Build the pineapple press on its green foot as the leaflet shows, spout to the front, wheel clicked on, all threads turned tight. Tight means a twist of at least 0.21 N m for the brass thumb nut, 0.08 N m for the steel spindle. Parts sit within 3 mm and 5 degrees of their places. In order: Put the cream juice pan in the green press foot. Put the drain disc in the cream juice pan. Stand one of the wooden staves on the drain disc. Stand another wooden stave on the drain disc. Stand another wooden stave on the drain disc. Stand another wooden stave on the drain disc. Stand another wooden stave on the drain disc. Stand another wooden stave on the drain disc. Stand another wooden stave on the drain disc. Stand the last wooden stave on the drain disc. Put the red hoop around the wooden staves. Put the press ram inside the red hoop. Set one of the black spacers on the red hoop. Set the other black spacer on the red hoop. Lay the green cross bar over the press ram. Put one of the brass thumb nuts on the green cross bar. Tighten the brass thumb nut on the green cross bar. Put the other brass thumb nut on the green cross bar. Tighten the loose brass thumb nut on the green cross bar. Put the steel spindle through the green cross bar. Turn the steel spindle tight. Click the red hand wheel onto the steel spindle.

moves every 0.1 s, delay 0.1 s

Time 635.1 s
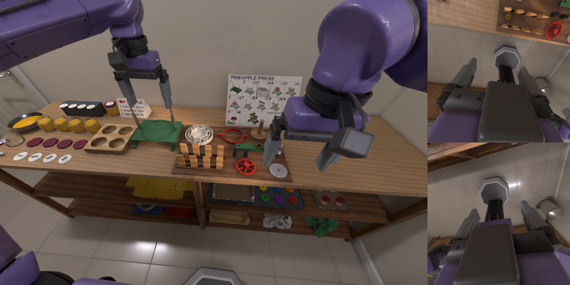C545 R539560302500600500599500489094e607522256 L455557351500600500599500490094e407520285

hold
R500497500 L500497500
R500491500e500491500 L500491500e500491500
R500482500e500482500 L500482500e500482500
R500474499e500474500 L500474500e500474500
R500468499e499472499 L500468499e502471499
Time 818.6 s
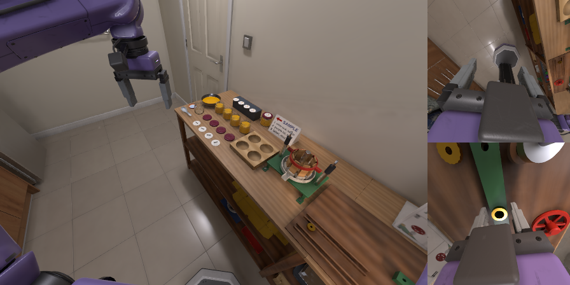C545 R671671243500600500418500443052e616565280 L455557351500600500599500489094e407520285

hold
R499500500500500500460
R499500500500500500460
R500500500500500500460
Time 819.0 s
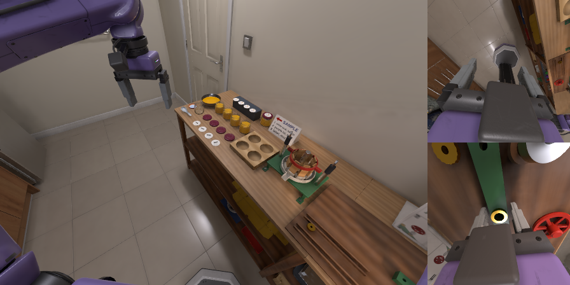C545 R671672243500600500418500443035e617565280 L455557351500600500599500489094e407520285

R500500500500500500490
R500500500500500500490
R500500500500500500490
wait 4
R500491500
R500479500
R500457500e489477507
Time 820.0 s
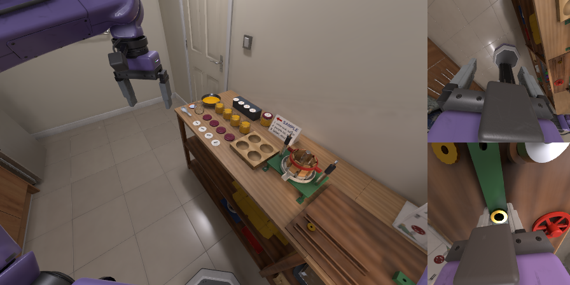C545 R671670243500600500418500443036e616563280 L455557351500600500599500489094e407520285

R499438501500499500500e482468510
R495429509500495500500e475464513
R491431519500488500500e469465516
R484444536500475500500e460468521
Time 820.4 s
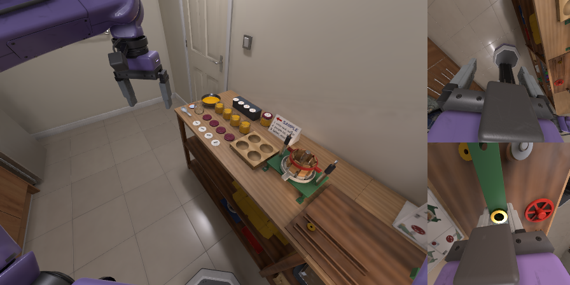C545 R670651245500600500419500441036e611555283 L455557351500600500599500489094e407520285

R478456551500462500500
R473465563499453500500
R470468568500449500500e445481521
R469469570500447500500
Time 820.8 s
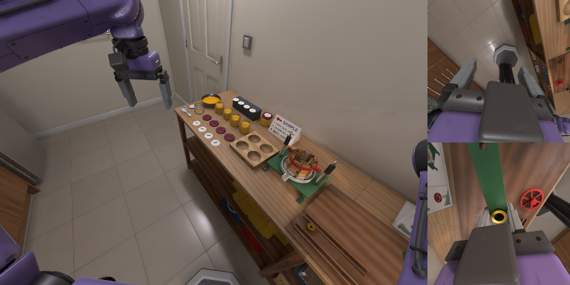C545 R663636262500600500453500412036e596545290 L455557351500600500599500489094e407520285

R468469570500447500500
R469469570500447500500e451486507
R469469569500447500500e455488504
R469470570500447501500e460491502
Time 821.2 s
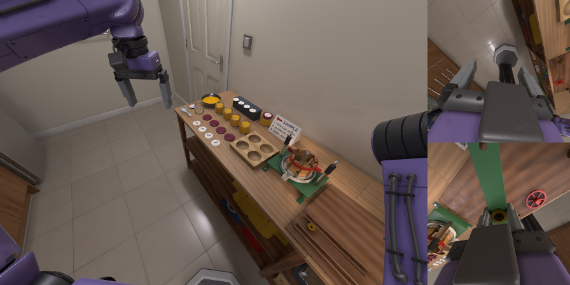C545 R652626286501600500514500401036e577539295 L455557351500600500599500489094e407520285

R469470570500447501500e465491499
R469470571500447501500e471492498
R469471571500447500500e476494497
R468474571501447500500e482496498
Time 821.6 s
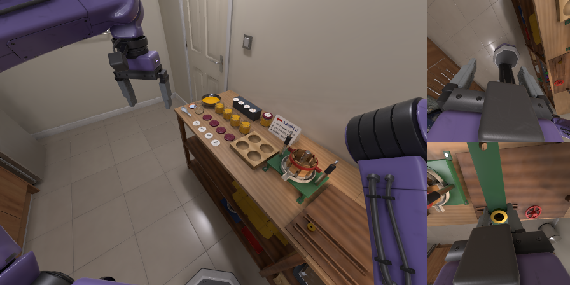C545 R641615313500600499576500435036e562535295 L455557351500600500599500489094e407520284

R468479572501446500500e487500500
R467484573501446500500e494504503
R468488574500446500500e500508505
R468492573500446500500e507512507
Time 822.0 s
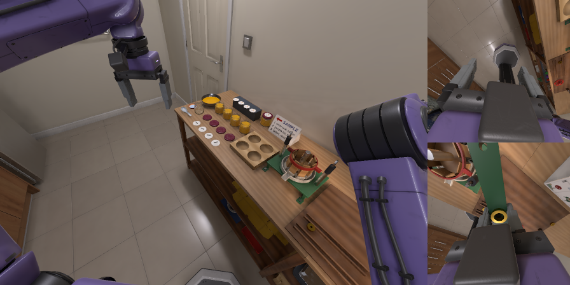C545 R630609338500600499600500495036e559536296 L455557351500600500599500489094e407520284

R469494571501448501500e512517509
R472500562501455501500e515519509
R477506551501465500500
R485513533501479500500
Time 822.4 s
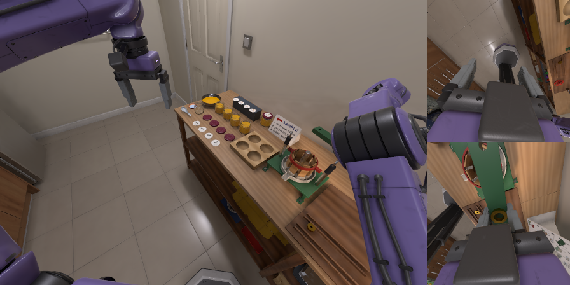C545 R621608358500600499589501545036e563541298 L455557351500600500599500489094e407520284

R492515518
R497511507
hold
hold
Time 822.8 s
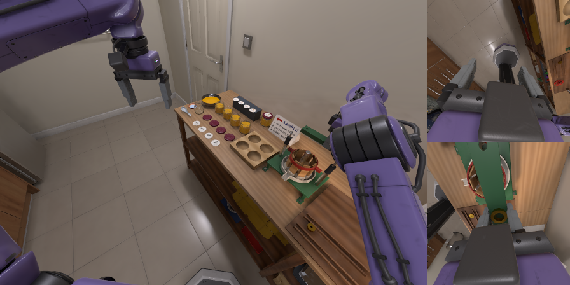C545 R618613365500600500583500556036e565546300 L455557351500600500599500489094e407520284

R499498499
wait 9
R499498498
hold
hold
